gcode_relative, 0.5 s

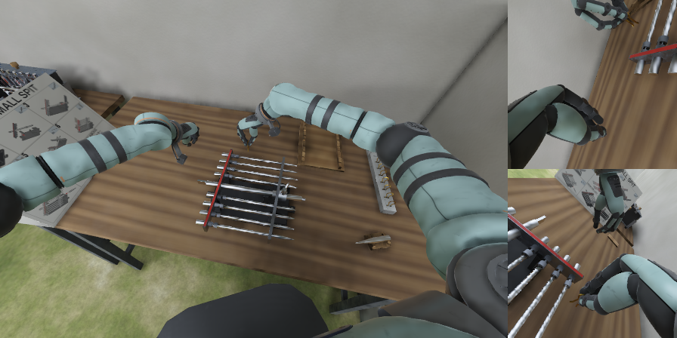R 591 -134 139, 0 0 -100, 54 84 0, 0, tips 12 32 104, 18 42 105, 3 44 105. L 638 46 137, 34 11 -93, -66 73 -16, 3, tips 13 -32 105, 18 -47 105, 3 -47 105. Base. Camera 112 -21 613, 60 -17 -78, -25 -97 2

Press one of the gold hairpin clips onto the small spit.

T1 G91 G1 X5.0 Y37.8 Z-11.1 A-0.4 B0.0 C5.9 S0.4
T2 G91 G1 X0.1 Y0.8 Z-0.1 A0.0 B0.0 C0.0 S3.2
